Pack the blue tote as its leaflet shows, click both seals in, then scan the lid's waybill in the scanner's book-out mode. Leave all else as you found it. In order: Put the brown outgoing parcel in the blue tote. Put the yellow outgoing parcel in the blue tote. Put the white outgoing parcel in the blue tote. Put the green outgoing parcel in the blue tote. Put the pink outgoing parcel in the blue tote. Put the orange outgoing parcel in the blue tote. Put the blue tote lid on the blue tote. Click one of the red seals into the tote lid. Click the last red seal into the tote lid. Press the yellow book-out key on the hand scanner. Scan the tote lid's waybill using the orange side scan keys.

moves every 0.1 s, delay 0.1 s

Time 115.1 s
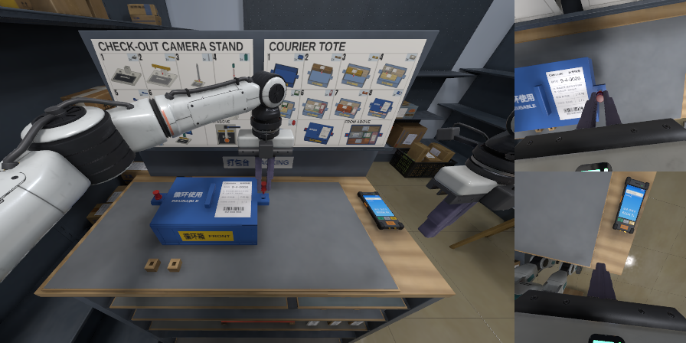C538 R597593304500600500600500510000e636532240 L507594342500600500600500499016e445534300 E500538

L500513499
L499512500
L500512500e498503500
L500514500e498503500
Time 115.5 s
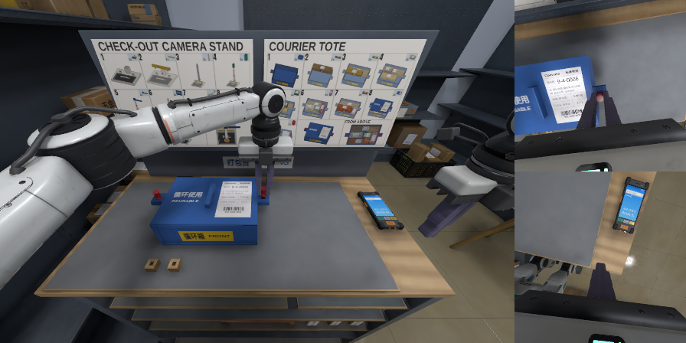C538 R597593304500600500600500510000e636532240 L507599341500600500600500499016e444537300 E500538

L500514500
L501515500
L500516501
L500514501
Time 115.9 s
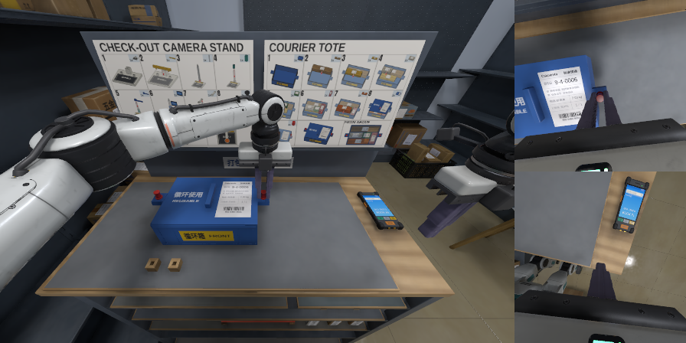C538 R597593304500600501600500510000e636532241 L507602342500600501600500500016e444538301 E500538

L500504501
L500496501
L501494501
hold
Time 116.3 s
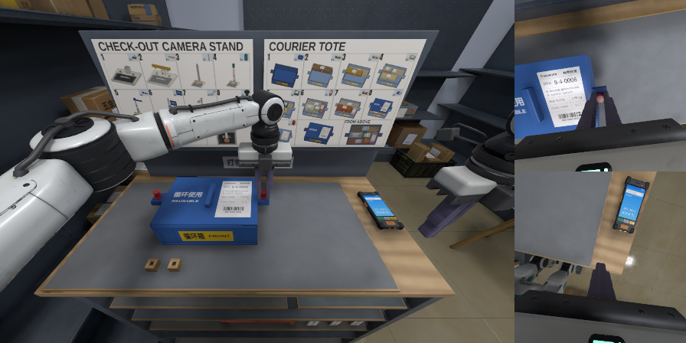C538 R597593304500600500600500510000e636532240 L507602341500600500600500499016e444537300 E500538

hold
hold
hold
hold
L500498500
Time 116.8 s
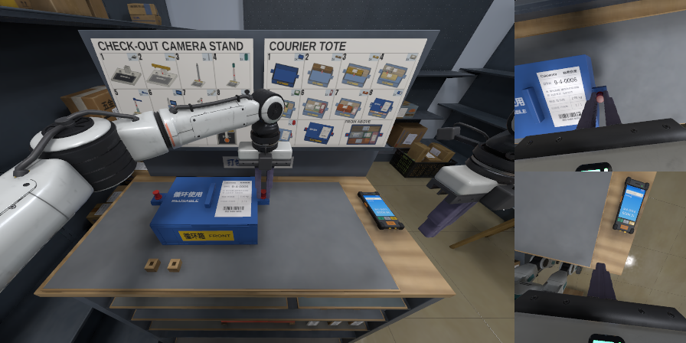C538 R597593304500600500600500510000e636532240 L507602341500600500600500500016e444537300 E500538

L500500500500500500518
L500500500
hold
hold
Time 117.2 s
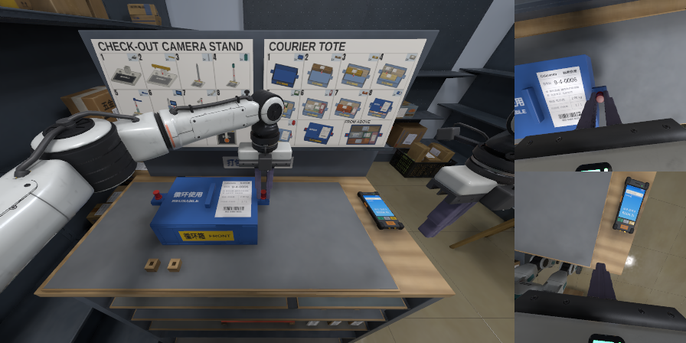C538 R597593304500600500600500510000e636532240 L507602342500600500600500500034e444538300 E500538

hold
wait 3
L500501499
hold
hold
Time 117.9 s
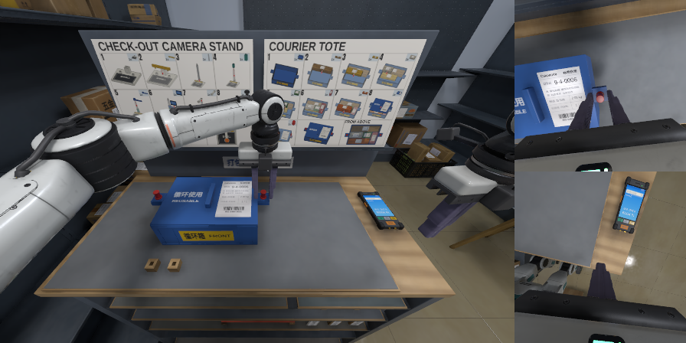C538 R597593304500600500600500510000e636532240 L507602341500600500600500500034e444538300 E500538

hold
R507507511504501500500 L500486500
R514516524508502500500 L497474499
R520522533511502501500 L483476493
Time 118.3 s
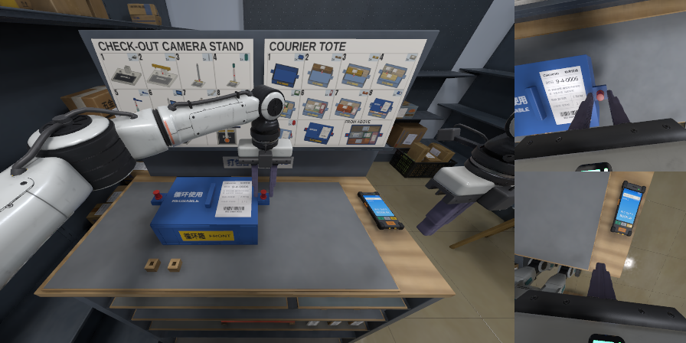C538 R600596309500600506600499508000e637533239 L506596341500600500600500500034e444535300 E500538

R524525540513503501500 L467486486e460490497
R525527543514503501500 L456494482e449494494
R525527543515503500500 L453498480e446499490
R526527542516504500500e501512501 L452500479e449500487
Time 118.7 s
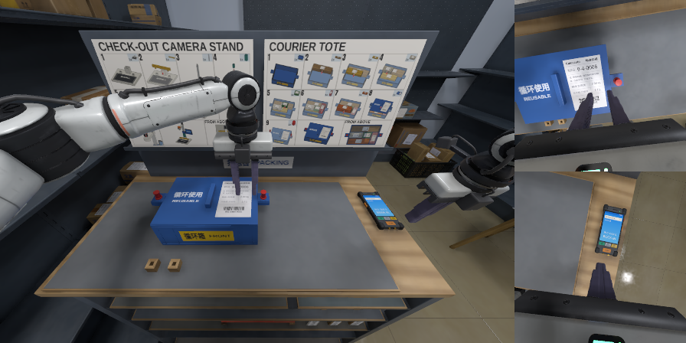C538 R611608327499597526600500504000e637536240 L489593334500600501600500499034e423533297 E500538

R524527540515504500500e501513502 L452501479
R519526530511502500500 L451502479
R511522519508501500500 L451501479
R505513509 L451501478
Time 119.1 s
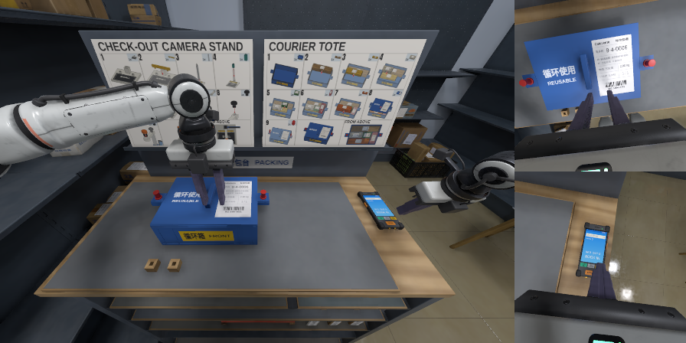C538 R619619341500591541600500500000e637540242 L468593325500600501600500500034e402534289 E500538

L452501478
R500500501 L452501479
L452501479
L452501479e466502462
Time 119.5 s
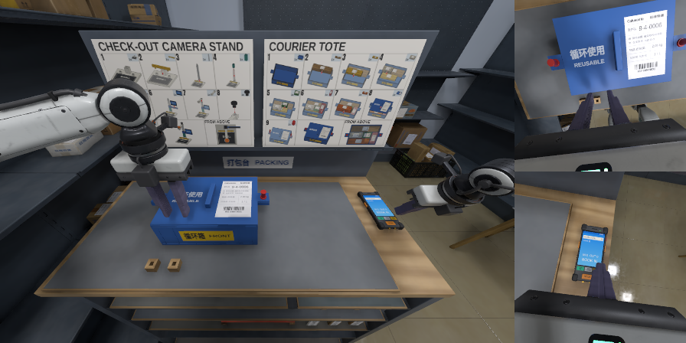C538 R620620341500591542600500500000e637540242 L446593316500600500600500500034e384536274 E500538

L452501479
L453501480
L456501481
L466500485
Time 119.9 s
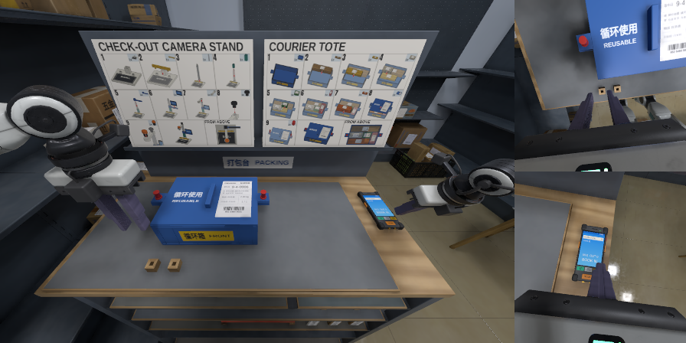C538 R620620341500591542600500500000e637541242 L426593307500600500600500500034e371539256 E500538

L477500490
L488500495
hold
hold
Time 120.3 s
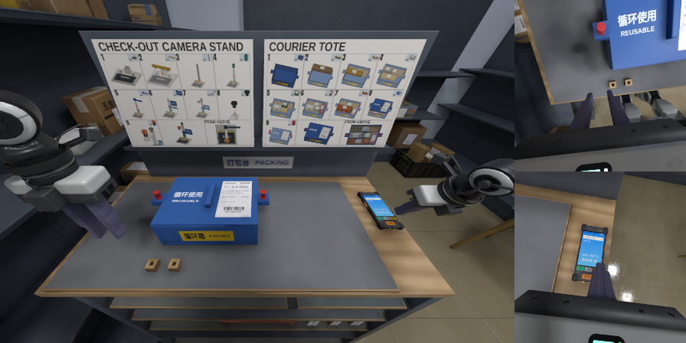C538 R620620341500591542600500500000e637541242 L419593304500600500600500499034e369540250 E500538

hold
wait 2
L500500501
hold
hold
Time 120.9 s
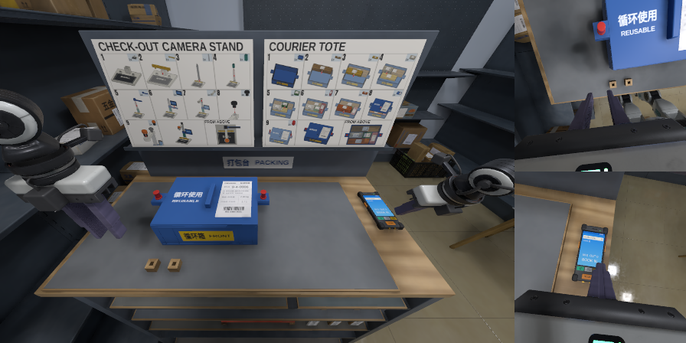C538 R620620341500591542600500500000e637541242 L419593304500600500600500500034e369540251 E500538

hold
R498505500
R496510501
R497511501
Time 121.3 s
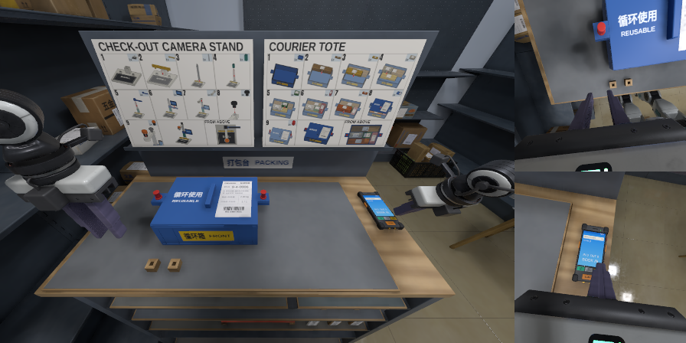C538 R619622342500591542600500500000e636541243 L419593304500600500600500500034e369540251 E500538

R499508501
R500507500
R500507500 L500499500
R500505500
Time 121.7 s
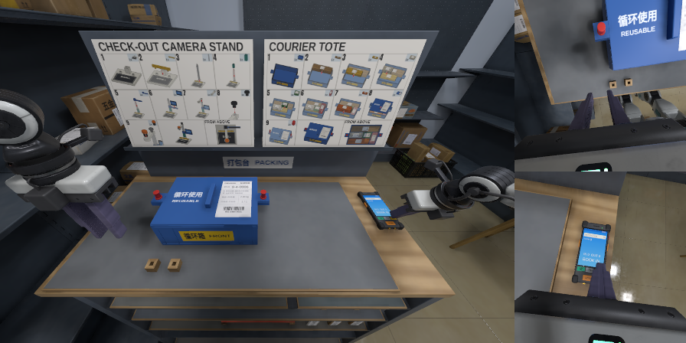C538 R618625342500591542600500500000e636541244 L419593304500600500600500500034e369540251 E500538

R500501500
R500493500
R499485501501500500540
R496485505505500500540
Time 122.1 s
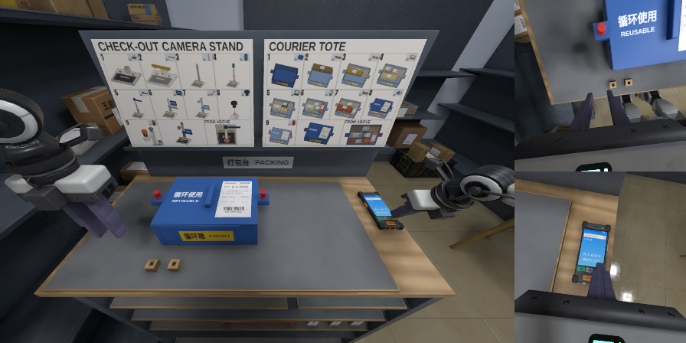C538 R618622342500590543600500500000e636541243 L419593304500600500600500500034e369540251 E500538

R493491508509500500540
R491494512512500500540
R489496513514500500540
R490498512512500500540
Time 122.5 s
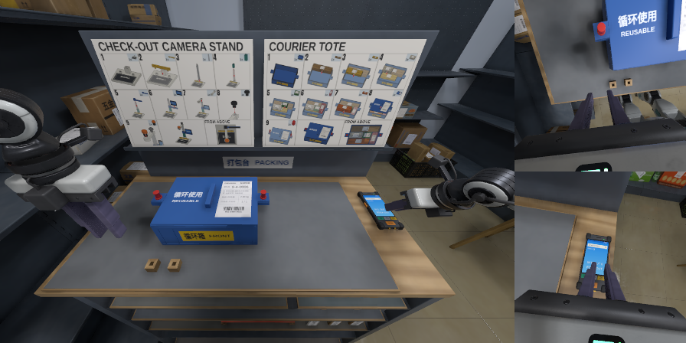C538 R614619347501582558600500499040e637542240 L419593304500600500600500500034e369540251 E500538

R492498508509500500540
R495499504505500501540
R499499501502500501525
hold
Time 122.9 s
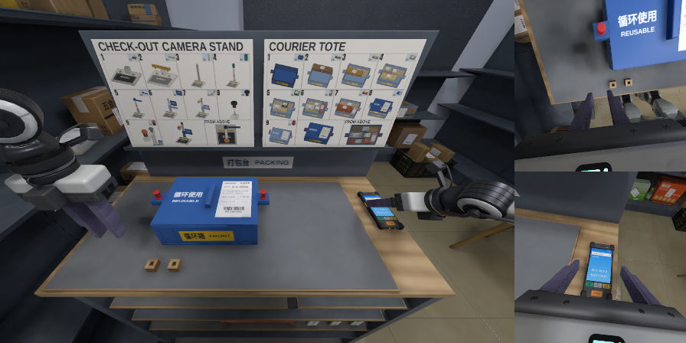C538 R612619349500577564600500499105e638543239 L419593304500600500600500500034e369540251 E500538

hold
R500510508
R500520517
R500523519
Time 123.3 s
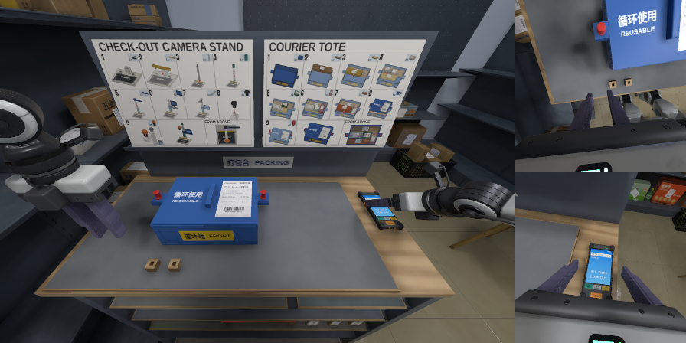C538 R612623353500577564600500499105e636543244 L419593304500600500600500500034e369540251 E500538

R500520516
R500511509
R500503503
hold
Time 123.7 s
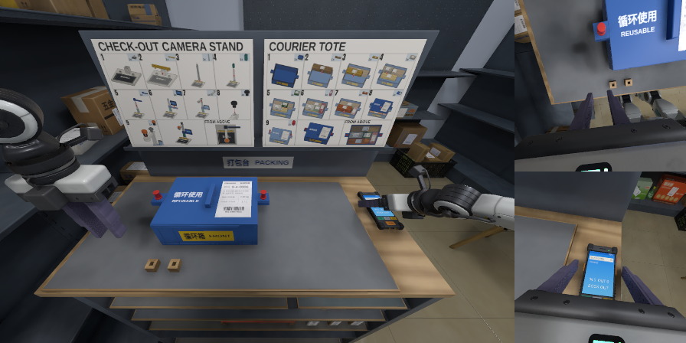C538 R612629357500577564600501499105e634544250 L419593304500600500600500500034e369540251 E500538

R500499500500500499460
R500500500500500499460
R499500500500500500460
R500500500500500500460
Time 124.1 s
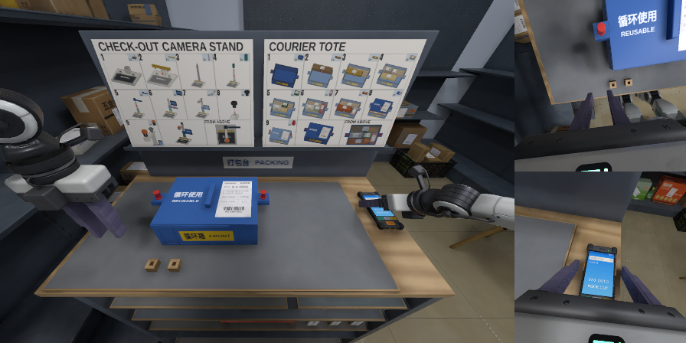C538 R612629357501577564600500499079e634544250 L419593304500600500600500500034e369540251 E500538

R500500500500500500460
R500500500500500500490
R500500500500500500490
R500500500500500500490
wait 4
R494489498499500500500
R485480494497500500500
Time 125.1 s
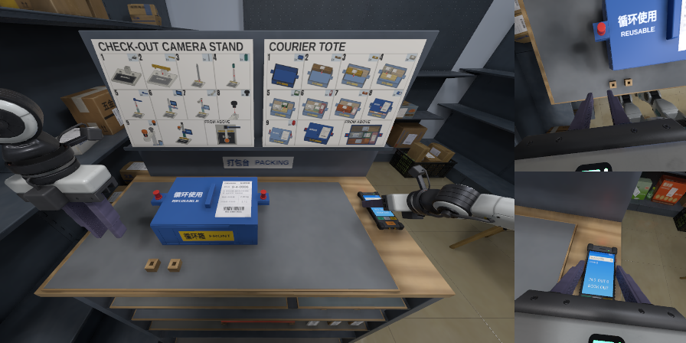C538 R611627356501577564600500499076e634544249 L419593304500600500600500500034e369540250 E500538

R471477489495499500500
R459479483493499500500
R454480481492500500500
R453482480492500500500
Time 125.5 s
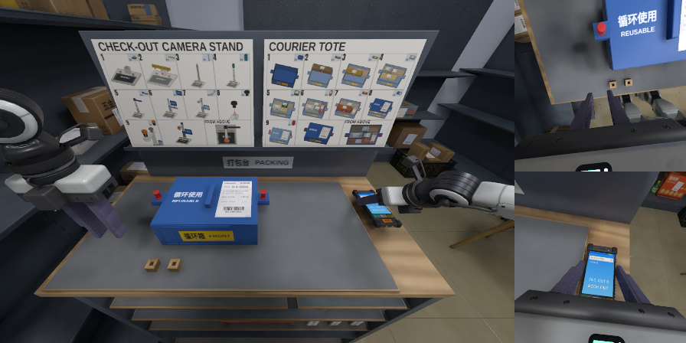C538 R598619351500582557600500500076e634541251 L419593304500600500600500500034e369540251 E500538

R453482480492500501500e490486519
R452482480492500501500
R453481481492500500500
R453482480491500500500
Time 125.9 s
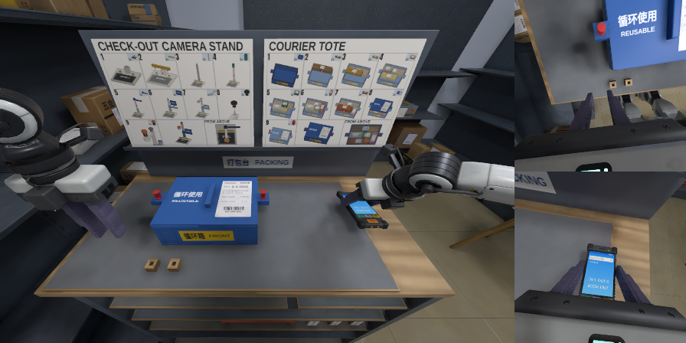C538 R577611342500588547600500499076e629535260 L419593304500600500600500500034e369540251 E500538

R453481480491499500500
R453481480492499500500e476481527
R453482480492500501500e473478526
R454482480492500501500
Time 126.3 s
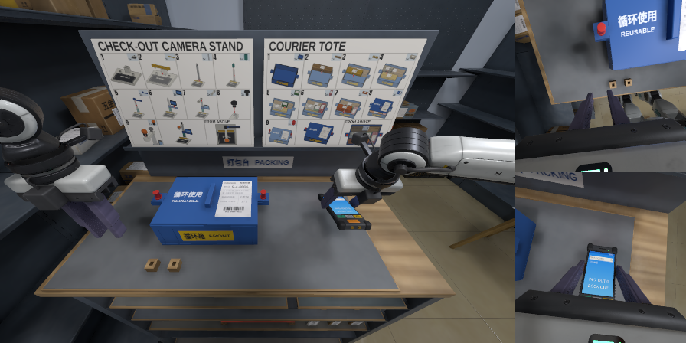C538 R557603333500594535600500500076e618526272 L419593304500600500600500500034e369540251 E500538

R454481481492500500500
R454481481492500500500
R454481480492500500500
R454481480492500501500
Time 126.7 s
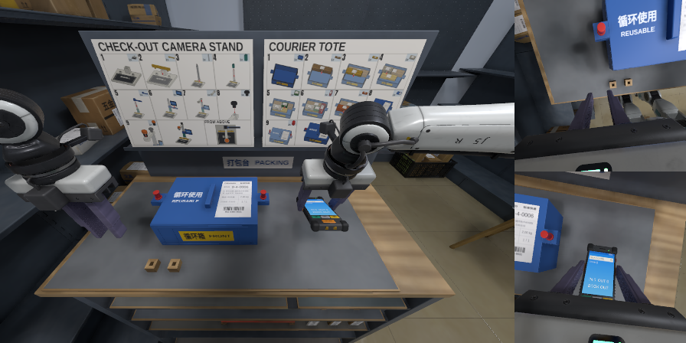C538 R536595324501597523600499500076e603520283 L419593304500600500600500500034e369540251 E500538

R454481480492500501500
R454482480492499500500e460486514
R454481480492499500500
R454481480492500501500
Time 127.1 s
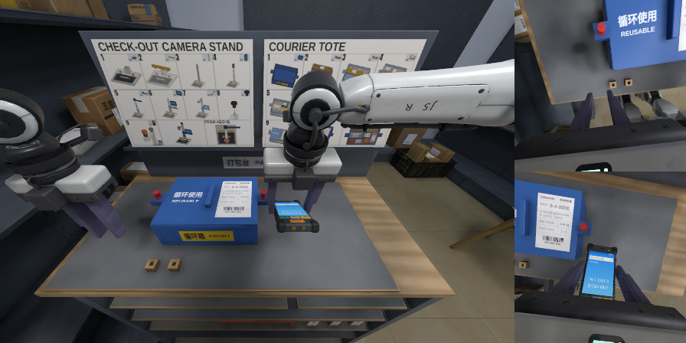C538 R516587315501599511600499500076e586514289 L419593304500600500600500500034e369540251 E500538

R454481480492500501500
R454481481492500501500
R457482482492500500500
R463485484493500500500
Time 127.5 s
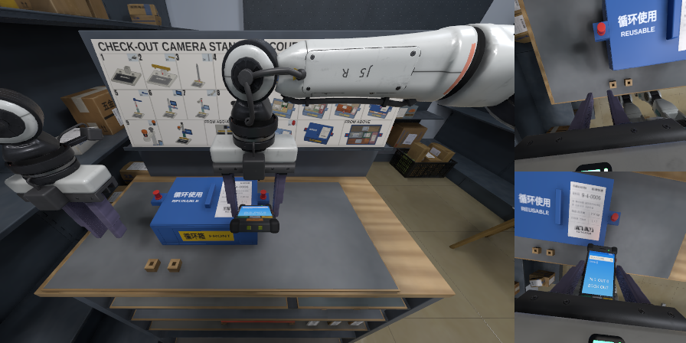C538 R496579307500600498600500500076e566512292 L419593304500600500600500500034e369540251 E500538

R473489488496500501500
R484493493498500501500
R493496497
R498498499499500500500
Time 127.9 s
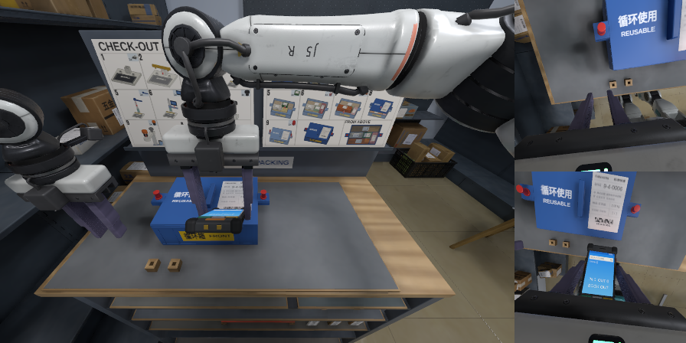C538 R485575302500600492600500500076e558511292 L419593304500600500600500500034e369540251 E500538

hold
hold
R510503504502500500500
R521507509503500500500
